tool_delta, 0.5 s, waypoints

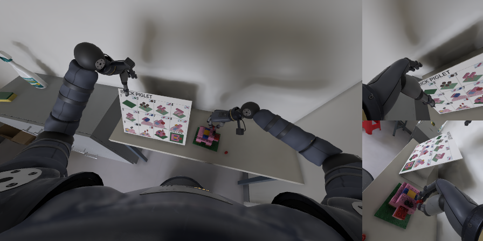R 186 608 330, -1 100 2, -94 -2 35, 8, tips 14 33 124, 24 54 125, 6 57 126, -10 43 56, -22 41 51. L -237 397 440, 0 100 0, -9 0 -100, 96, tips 15 12 123, 21 -106 124, 4 -106 125, -13 -107 122, -28 -104 102. Base. Camera 1508, 0 85 52, 100 0 0

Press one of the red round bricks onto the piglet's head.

R499503506500500500492t500510497i499496499m500494498r500500500l501499501 L500500500 B500500500
